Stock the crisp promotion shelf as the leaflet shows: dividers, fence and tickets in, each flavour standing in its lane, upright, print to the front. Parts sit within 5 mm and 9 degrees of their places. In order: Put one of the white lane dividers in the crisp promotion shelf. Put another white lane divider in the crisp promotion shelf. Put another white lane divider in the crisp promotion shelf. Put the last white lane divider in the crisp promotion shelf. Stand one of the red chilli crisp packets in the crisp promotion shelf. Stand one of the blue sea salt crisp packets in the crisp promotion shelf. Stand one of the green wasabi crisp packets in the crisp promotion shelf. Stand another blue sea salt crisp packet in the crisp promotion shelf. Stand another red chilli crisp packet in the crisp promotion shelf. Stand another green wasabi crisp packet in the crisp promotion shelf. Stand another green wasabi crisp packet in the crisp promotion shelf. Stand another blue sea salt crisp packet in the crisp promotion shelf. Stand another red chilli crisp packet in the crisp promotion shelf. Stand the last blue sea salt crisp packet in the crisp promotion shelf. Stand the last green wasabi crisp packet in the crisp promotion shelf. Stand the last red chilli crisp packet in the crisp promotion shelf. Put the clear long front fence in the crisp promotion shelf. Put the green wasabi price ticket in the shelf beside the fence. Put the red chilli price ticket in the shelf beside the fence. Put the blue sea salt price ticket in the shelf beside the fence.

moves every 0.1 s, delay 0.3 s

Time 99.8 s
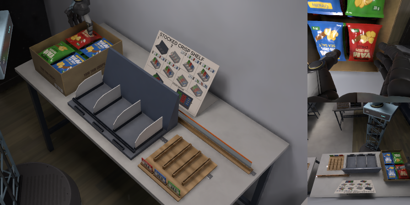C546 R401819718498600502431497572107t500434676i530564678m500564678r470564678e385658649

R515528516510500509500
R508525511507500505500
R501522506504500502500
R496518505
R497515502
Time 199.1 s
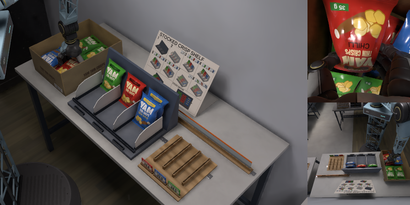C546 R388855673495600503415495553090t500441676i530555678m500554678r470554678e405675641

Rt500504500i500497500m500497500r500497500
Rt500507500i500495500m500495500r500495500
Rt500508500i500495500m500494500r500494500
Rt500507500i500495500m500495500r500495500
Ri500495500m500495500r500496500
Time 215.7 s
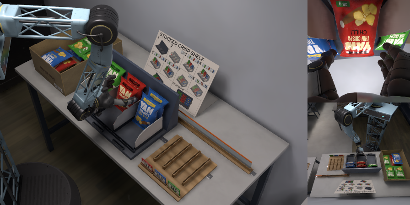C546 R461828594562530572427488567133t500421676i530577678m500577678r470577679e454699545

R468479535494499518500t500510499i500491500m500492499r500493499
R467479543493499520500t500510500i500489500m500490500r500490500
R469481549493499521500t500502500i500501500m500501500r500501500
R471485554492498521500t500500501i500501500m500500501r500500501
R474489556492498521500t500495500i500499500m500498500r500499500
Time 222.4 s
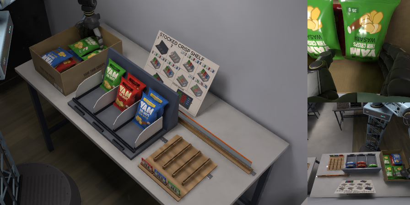C546 R411845724502600500435501576134t500419676i530577678m500576678r470578678e386688654

R496500503t500503500r500496500
R499500501t500503500
Rt500503500
Rt500501500i500499500m500498500
Rt500504500i500497500m500497500r500498500
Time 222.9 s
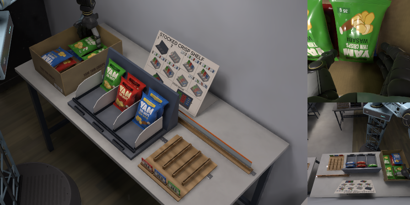C546 R408846727500600502435498576124t500424676i530571678m500571678r470572678e386689654

Rt500501500i500500501m500500501r500499500
Ri500501500m500501500
hold
R500499499t500501500i500499500m500499500r500499500
R501497499501500501500t500505500i500495500m500495500r500496500
R502494499502500502500t500508500i500492500m500492500r500492500
R503493498503500503500t500510500i500489500m500490500r500490500
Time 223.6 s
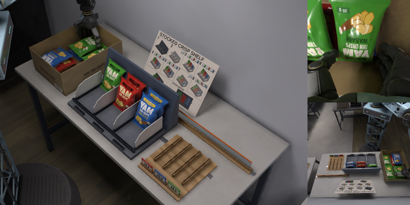C546 R408846727499600502435498576120t500427676i530570678m500570678r470571678e386689654

R503493497503500504500t500509500i500495500m500495500r500496500
R503493498503500504500i500495500m500495500r500496500
R504492498504501504500t500496500i500499500m500499500r500499500
R503492498504501504500t500499500i500496500m500497500r500496500
R503492498503500504500t500498499i500499500m500499500r500498500
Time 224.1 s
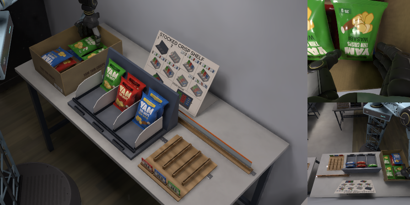C546 R409843726495600507436492576100t500437676i530561678m500561678r470562678e392686651

R502496499503500504500t500504499r500498500
R502500499503500503500t500503500i500499500m500499500
R501505499t500506500i500497500m500497500r500497500
R499509500501500501500t500500501i500499500m500499500r500501500
R498511501t500501500i500501500r500499500
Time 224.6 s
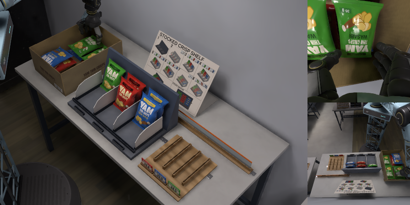C546 R411840726488598513437482576098t500437676i530558678m500559678r470559678e400683646

R499510502m500501500r500501500
R499509502
R498508501
R499505500
R499501500t500502500i500498500m500498500r500499500
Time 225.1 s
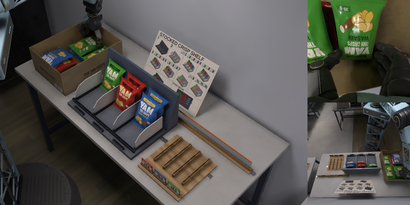C546 R410845726487598514437481575095t500440676i530558678m500557678r470558678e402688645

R498500502i500499500m500499500
R496500504501500501500t500505500i500498500m500498500r500498500
R495500505t500502500i500497500m500497500r500497500
R496499505501500501500t500499500i500499500m500499500r500500499
Rt500502500i500498500m500498500r500499500
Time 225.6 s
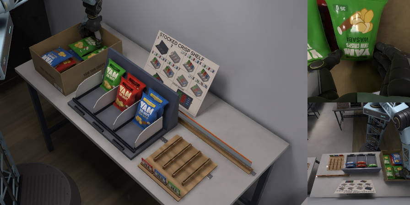C546 R409847727487598515437480575093t500441676i530557678m500557678r470558678e401690645

R499500500500500500500t500499500r500499500
R500499499497500497500i500499500m500499500r500499500
R500496500494500495500t500503500i500498500m500498500r500498500
R499495501492500494500t500501500i500499500m500501500
R500496500492500494500t500500499m500499500r500499500
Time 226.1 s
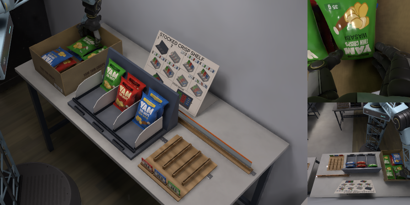C546 R408847729486598515437480575089t500442676i530555678m500555678r470556678e401691645

R500497499496500496500t500499500i500501500m500501500r500501500
R500498498499499498500i500502500m500501500
Rt500495500i500506500m500506500r500505500
R500500499501499501500t500499500i500502500m500502500r500501500
R500501499501499501500t500496500i500504500m500504500r500504500
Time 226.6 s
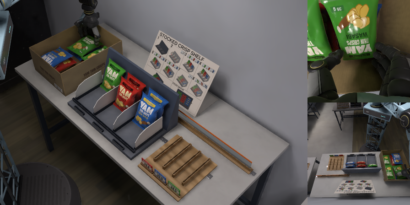C546 R408845729495600504436493577089t500442676i530554678m500554678r470555678e391690652

R500501498501498500500t500499500i500501500m500501500r500501500
Rt500495500i500505500m500505500r500505500
R499500499501499501500t500499500i500501500m500501500r500501500
R500500499501499501500t500496500i500504500m500504500r500504500
R501501498t500499500i500501500m500501500r500501500
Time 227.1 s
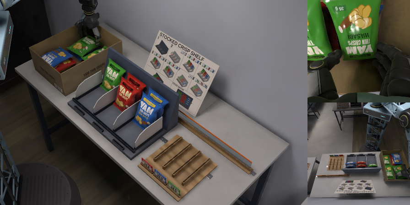C546 R408845728494600506434492575096t500439676i530559678m500558678r470559678e391689651

R500500498501499500500t500496500i500504500m500504500r500504500
R500500498501498501500t500493500i500507500m500507500r500507500
R501500499t500491500i500509500m500509500r500509500
hold
hold
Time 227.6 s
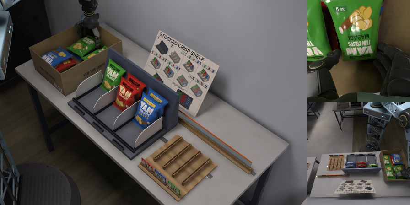C546 R408846728493600507433491574102t500436676i530562678m500562678r470562678e393689651

hold
hold
hold
Rt500499500
hold
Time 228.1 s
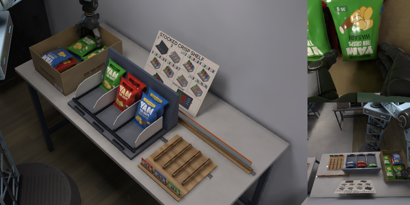C546 R408846727492599507432490573119t500428676i530571678m500570678r470571678e394689650

R500500499
R499504498
R497509498501500499500t500501500
R496511498i500499500m500499500r500499500
R497511497502499499500
R498511496t500503500
R497510496502500499500t500501500r500499500
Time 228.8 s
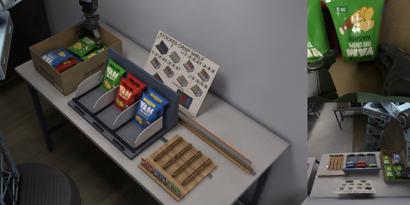C546 R407848727493599508432490573120t500427676i530571678m500570678r470571678e394691650

R497510497t500502500i500499500m500499500
R497510498t500500499r500499500
R498506499501499500500t500501500i500501500m500501500
R499501500t500502500i500499500m500499500r500498500
R499499501t500501500
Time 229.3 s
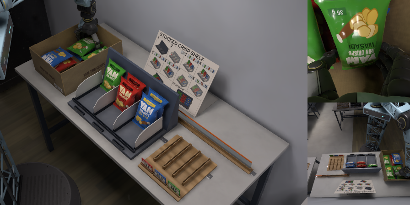C546 R406854726494599510431489572118t500429676i530570678m500570678r470570678e393693651

Rt500504500i500495500m500496500r500495500
R498500501m500495500r500495500
R498500501t500505500i500494500m500494500r500495500
R499499501t500507500i500495500m500495500r500495500
R499498501t500503500i500495500m500494500r500495500
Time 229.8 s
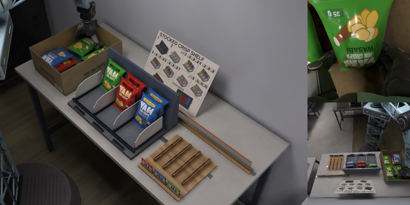C546 R405855726494599511431488571114t500431676i530568678m500569678r470567678e393695651

R499498501t500505500i500495500r500494500
R498498501t500507500i500495500m500494500r500494500
R498497501t500509500i500495500m500495500r500494500
R499497501i500495500m500495500r500495500
Rt500501500i500495500m500495500r500496500
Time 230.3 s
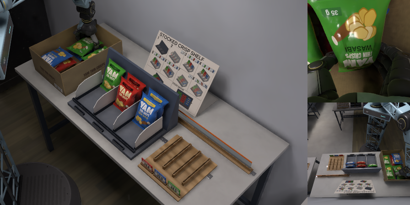C546 R404855727494599511431488571101t500436676i530561678m500561678r470560678e392694651

Rt500501500m500495500
hold
Rt500503500
Ri500498500r500497500
R500500500t500506500i500496500m500496500r500495500
Rt500508500i500494500m500495500r500494500
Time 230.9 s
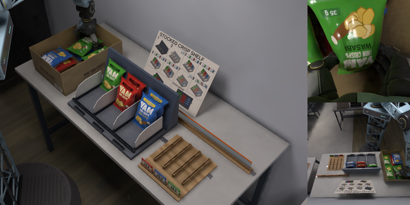C546 R404854727494599511431488571089t500442676i530554678m500554678r470554678e392694651

Rm500495500r500495500
Ri500495500m500495500r500496500
Rr500496500
Rt500502500
Ri500497500m500497500
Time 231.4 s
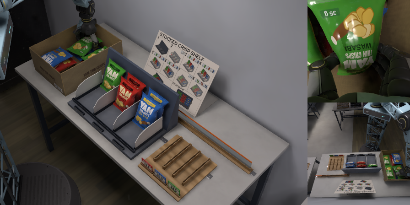C546 R404854727494599511431488571080t500448676i530550678m500551678r470549678e392694651

Rt500501500
Rm500498500
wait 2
Ri500499500
hold
R499496500t500501500
R499489500e495489503
R500480500499500499500t500500501e494481503
R500470500498500499500m500499500e495473501
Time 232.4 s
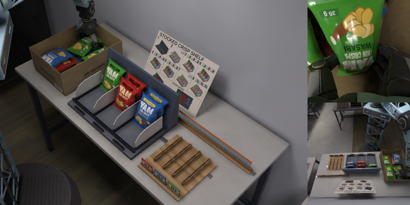C546 R404854727494599511431488571076t500449676i530547678m500548678r470547678e392694651

R500461500497500498500
R500452500495500498500t500501500
R499449501494500497500
R499454501495500497500
R500464500496500498500
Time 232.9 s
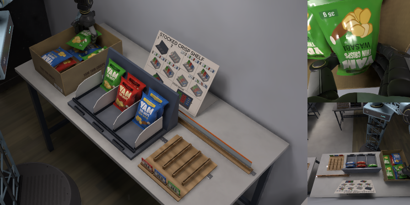C546 R404841727496600509431491572077t500447676i530547678m500548678r470547678e389682652

R501475500496500499500
R500484500
hold
hold
hold
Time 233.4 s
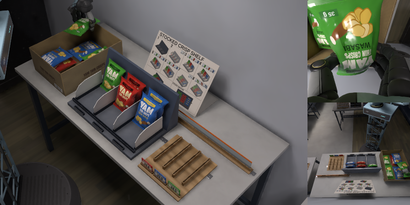C546 R404819727500600501431500572077t500447676i530547678m500548678r470547678e383665652

hold
hold
hold
hold
R502492496499499500500
R504485490498497501500
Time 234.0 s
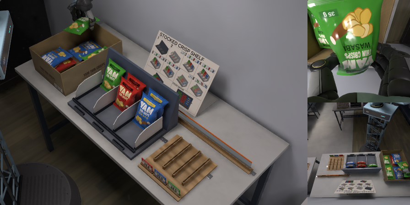C546 R403818727500600500431500572077t500447676i530547678m500548678r470547678e382664652

R508479477498496502500
R512479463499495502500
R514481456504493501500
R513485454510492500500
R513488454513490498500
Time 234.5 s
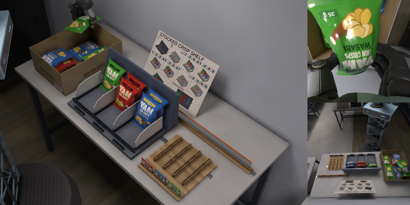C546 R406812720499600498427500569077t500447676i530547678m500548678r470547678e385658649

R512491455516487495500
R510492457517484493500
R509493458517483491500
R509494460516482490500
R509494461516482489500e510491484
